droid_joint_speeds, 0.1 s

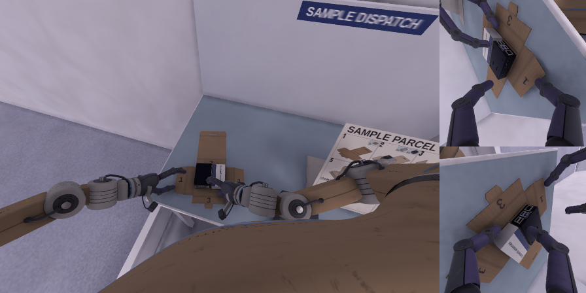R joints 20 33 -92 116 30 -56 31, 286 -71 34, 54 39 -75, 61 43 67, 46, tips 0 -29 145, 0 33 147. L joints 49 38 -92 98 -19 -8 49, 353 55 54, 20 -73 -65, -16 63 -76, 74, tips 0 48 146, 0 -43 147. Torso joints 637. Base. Head -18 57. Camera 81 -21 643, 52 -17 -84, -31 -95 0

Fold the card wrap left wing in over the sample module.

[0.00, 0.00, 0.00, 0.00, 0.00, 0.00, 0.00, 0.55, 0.000, -0.013, 0.001, 0.000, 0.000, 0.000, 0.04, -0.03, 0.04, 0.24, -0.08, -0.24, 0.14, 0.52, 0.000, -0.013, -0.001, 0.000, 0.000, 0.000, 0.000, 0.000, 0.000, 0.00, 0.00, 0.00]
